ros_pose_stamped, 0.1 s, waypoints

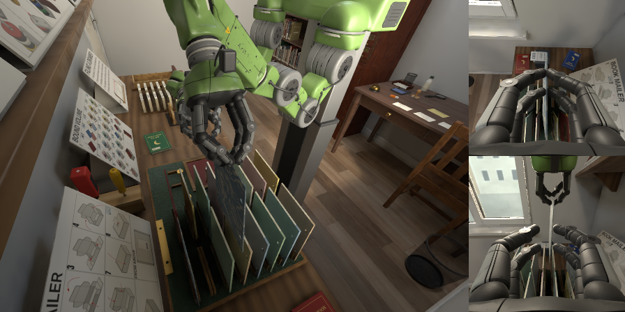R 531 306 407, -1 100 0, 100 1 0, 20, tips 18 -18 146, 18 18 147, -18 18 147, -18 -18 147. L 549 484 466, 1 67 -74, 100 -1 1, 0, tips 18 5 146, 18 -8 146, -18 -8 146, -18 7 146. Base. Camera 655 717 695, -33 -67 -66, -91 40 5
right_pose: {position: {x: 0.5314, y: 0.3058, z: 0.4070}, orientation: {x: -0.497, y: -0.502, z: -0.500, w: 0.501}}
right_gripper: {position: 0.0202}
right_thumb: {thumb_x: 0.0184, thumb_y: -0.0183, thumb_z: 0.1462}
right_index: {index_x: 0.0184, index_y: 0.0179, index_z: 0.1468}
right_middle: {middle_x: -0.0184, middle_y: 0.0179, middle_z: 0.1468}
right_ring: {ring_x: -0.0184, ring_y: -0.0181, ring_z: 0.1465}
left_pose: {position: {x: 0.5493, y: 0.4842, z: 0.4662}, orientation: {x: -0.663, y: -0.657, z: -0.258, w: 0.250}}
left_gripper: {position: 0.0000}
left_thumb: {thumb_x: 0.0184, thumb_y: 0.0051, thumb_z: 0.1459}
left_index: {index_x: 0.0184, index_y: -0.0079, index_z: 0.1460}
left_middle: {middle_x: -0.0184, middle_y: -0.0077, middle_z: 0.1461}
left_ring: {ring_x: -0.0184, ring_y: 0.0069, ring_z: 0.1465}
base: {forward: 0.0000, left: 0.0000, turn_left: 0.000}

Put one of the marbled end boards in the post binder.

right_pose: {position: {x: 0.5394, y: 0.3585, z: 0.4142}, orientation: {x: -0.499, y: -0.499, z: -0.502, w: 0.499}}
right_gripper: {position: 0.0200}
right_index: {index_x: 0.0184, index_y: 0.0182, index_z: 0.1469}
right_middle: {middle_x: -0.0184, middle_y: 0.0182, middle_z: 0.1469}
right_ring: {ring_x: -0.0184, ring_y: -0.0178, ring_z: 0.1469}
left_pose: {position: {x: 0.5415, y: 0.4846, z: 0.4653}, orientation: {x: -0.662, y: -0.658, z: -0.254, w: 0.253}}
left_thumb: {thumb_x: 0.0184, thumb_y: 0.0026, thumb_z: 0.1446}
left_index: {index_x: 0.0184, index_y: -0.0032, index_z: 0.1442}
left_middle: {middle_x: -0.0184, middle_y: -0.0034, middle_z: 0.1442}
left_ring: {ring_x: -0.0184, ring_y: 0.0023, ring_z: 0.1445}
base: {forward: -0.0004, left: 0.0000, turn_left: 0.000}
